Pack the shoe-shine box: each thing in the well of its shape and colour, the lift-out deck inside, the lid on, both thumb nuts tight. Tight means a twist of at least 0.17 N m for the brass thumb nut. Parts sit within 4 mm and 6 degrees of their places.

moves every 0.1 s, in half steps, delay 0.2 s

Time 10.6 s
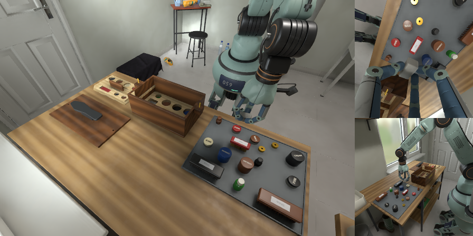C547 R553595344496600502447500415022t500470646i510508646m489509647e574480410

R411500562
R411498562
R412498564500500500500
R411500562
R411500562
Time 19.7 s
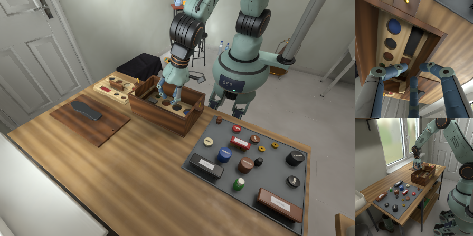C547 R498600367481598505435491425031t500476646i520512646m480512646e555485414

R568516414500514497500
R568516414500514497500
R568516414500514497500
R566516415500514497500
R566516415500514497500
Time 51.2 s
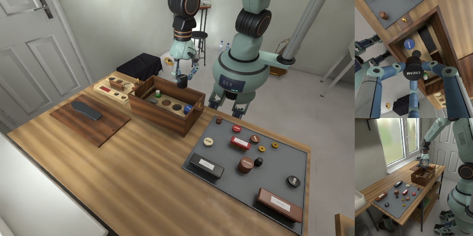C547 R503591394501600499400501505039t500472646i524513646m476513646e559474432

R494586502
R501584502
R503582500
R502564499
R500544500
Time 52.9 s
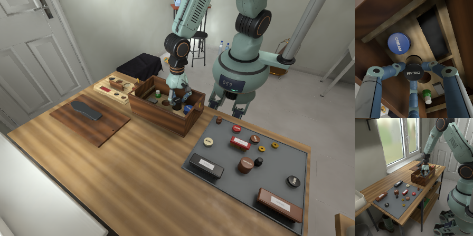C547 R501622395500600501400500503039t500472646i524513646m476513646e543488420

R500510500
R500510500
R500510500
R500510500
R500508500
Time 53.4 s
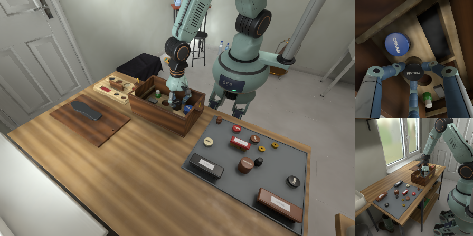C547 R501625395500600501400500503039t500472646i524513646m476513646e541490419

hold
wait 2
R500500500t500506498i492495497m509496497
Rt500501500i499500500m501500500
Rt500498500i502501500m498501500
Rt500496500i503502500m496502500
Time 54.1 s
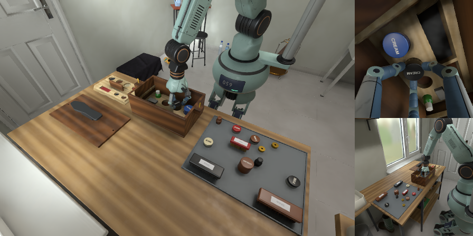C547 R501626395500600501400500503039t500471646i524513646m476513646e541490419

Rt500492500i507504500m493504500
Ri507504500m494504500
Rt500496500i505503500
hold
hold
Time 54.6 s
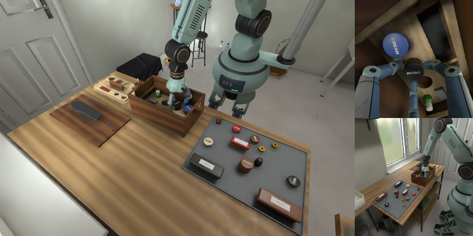C547 R501626395500600501400500503056t500463646i531517646m469517647e541490419

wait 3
R500486500
R500464500
R500436500
R500412500
R502396499
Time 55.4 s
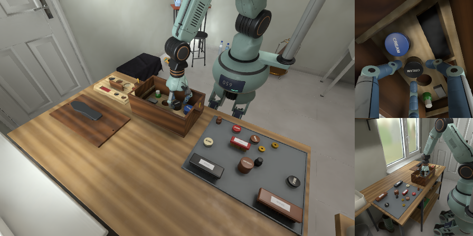C547 R501621395500600501400500503058t500463646i532518646m468518647e545486422

R508392493
R520406474
R539430447500502500500
R556462427
R565492416
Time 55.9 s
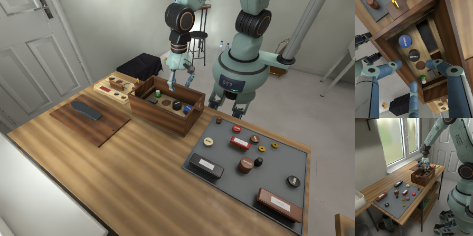C547 R504595391499600500400499503058t500463646i532518646m468518647e559475429

R566514415
R566520415
R566520415499502498500
R566522415
R568522414
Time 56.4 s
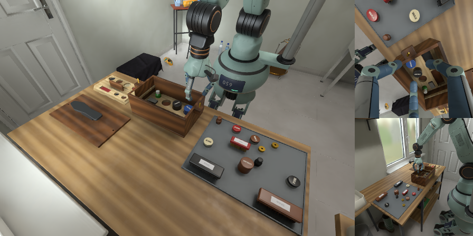C547 R521595368499600501400499504058t500463646i532518646m468518647e563478420

R566522415
R566520415
R566520418
R568522414497502500500
R568522414
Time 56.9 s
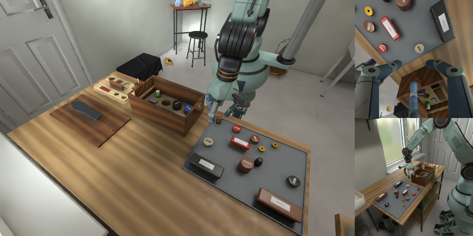C547 R539600345499600501400499505058t500463646i532518646m468518647e567485406

R566522415
R565524416
R557538429
R543558446
R525562465
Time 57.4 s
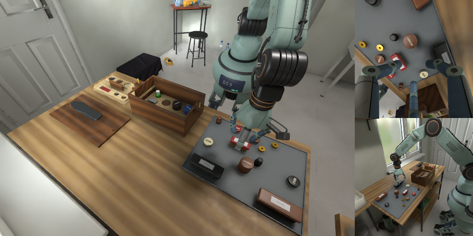C547 R557607322499600500400499506058t500463646i532518646m468518647e573497391

R511554482
R503536495
R501516502
R500504503
hold
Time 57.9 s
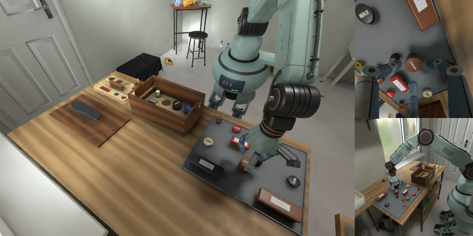C547 R562620316499600500400499506058t500463646i532518646m468518647e574506385

hold
hold
R498516501
R500532503500502497500
R500538503
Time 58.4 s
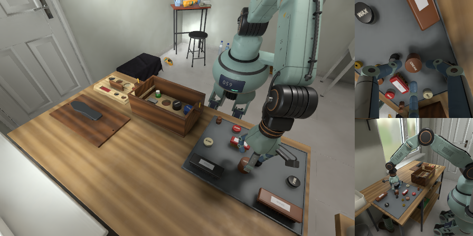C547 R562621316499600500400499506058t500463646i532518646m468518647e574506385

R501532502500500500500
R501518502
hold
hold
hold
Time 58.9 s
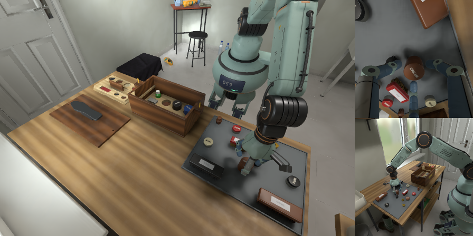C547 R562628317500600500400500506058t500463646i532518646m468518647e573509383

hold
Rt500511500i491495500m509495500
Rt500503500i496498499m505498499
Rt500503500i497499500m504499500
Rt500504500i496498500m504498500
Rt500505500i497498500
Rt500505500i496498500
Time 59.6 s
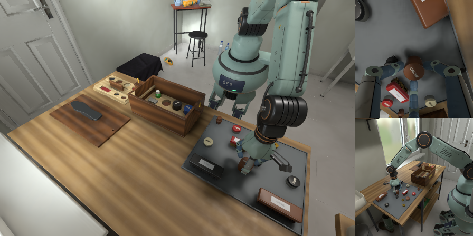C547 R562628317500600500400500506047t500468646i528516646m473516646e573509383

Rt500502499i496498499m504498499
Rt500507497i490494496m510494496
Rt500512495i484490493m515491493
Rt500512495m515491493
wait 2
R500476500
R499448498
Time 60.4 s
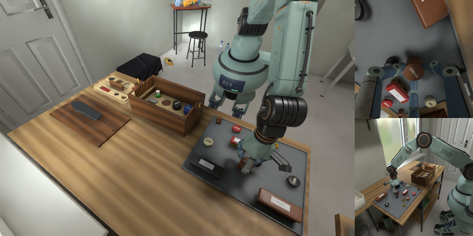C547 R562628317500600500400500506039t500472646i525514646m477513646e573509383

R500420500
R500402500
R495394504
R488396513
R472410532
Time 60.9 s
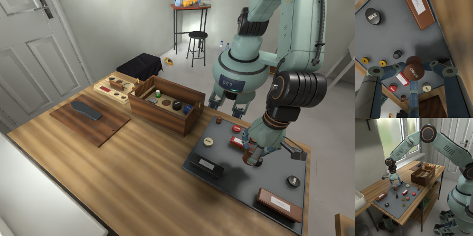C547 R562606317500600499400500506039t500472646i525514646m477513646e575498390

R456426552
R439456570
R431480576
R430492580
R430496580
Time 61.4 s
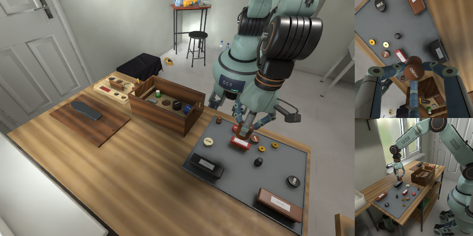C547 R549590332500600499400500506039t500472646i525514646m477513646e571485405

R428498582503498500500
R427498583
R428498582
R428498582
R430498580
